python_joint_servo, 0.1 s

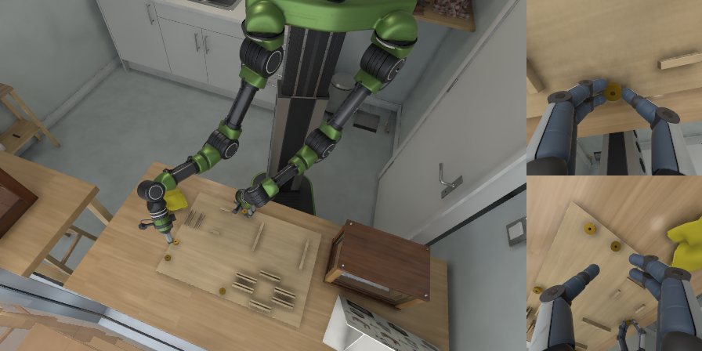R joints 42 28 74 36 -84 117, 559 -569 956, 0 0 -100, -92 -39 0, 41, tips 0 -30 145, 12 29 146, -12 29 146. L joints -51 31 50 40 -75 95, 397 -271 846, 1 0 -100, -61 -80 0, 19, tips 0 18 145, 12 -19 146, -12 -18 146. Torso joints 716. Base. Camera 979 -257 2038, -55 5 -83, 0 100 6
right.servo_j([0.738, 0.496, 1.286, 0.629, -1.463, 2.035])
right.gripper.move(0.041)
right.move_thumb(0.000, -0.030, 0.145)
right.move_index(0.012, 0.029, 0.146)
right.move_middle(-0.012, 0.029, 0.146)
left.servo_j([-0.883, 0.550, 0.875, 0.701, -1.304, 1.650])
left.gripper.move(0.019)
left.move_thumb(0.000, 0.018, 0.145)
left.move_index(0.012, -0.019, 0.146)
left.move_middle(-0.012, -0.018, 0.146)
torso.move(0.716)
base.move(0.000, 0.000, 0.000)

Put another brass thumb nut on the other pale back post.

right.move_thumb(0.000, -0.030, 0.146)
left.gripper.move(0.001)
left.move_thumb(0.000, 0.004, 0.139)
left.move_index(0.012, -0.007, 0.143)
left.move_middle(-0.012, -0.006, 0.143)
